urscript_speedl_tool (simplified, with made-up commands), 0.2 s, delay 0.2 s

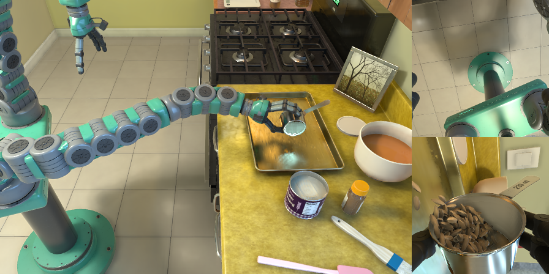R 294 698 823, 95 17 -26, 15 -99 -8, 74, tips 0 -48 145, 12 44 146, -12 43 146. L -384 518 941, 0 100 0, -20 0 -98, 126, tips 0 75 145, 12 -74 147, -12 -74 147. Camera 785, 0 68 73, 100 0 0

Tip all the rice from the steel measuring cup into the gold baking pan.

right: speedl(in_tool([-0.017, 0.042, -0.001, -0.25, -0.15, -1.96]), a=5)
right: rq_move(134)
right: set_thumb([0.000, 0.000, 0.000])
right: set_index([0.000, 0.000, 0.000])
right: set_middle([0.000, 0.000, 0.000])
left: speedl(in_tool([0.001, 0.002, 0.000, 0.00, 0.00, 0.00]), a=5)
left: rq_move(0)
left: set_thumb([0.000, 0.000, 0.000])
left: set_index([0.000, 0.000, 0.000])
left: set_middle([0.000, 0.000, 0.000])
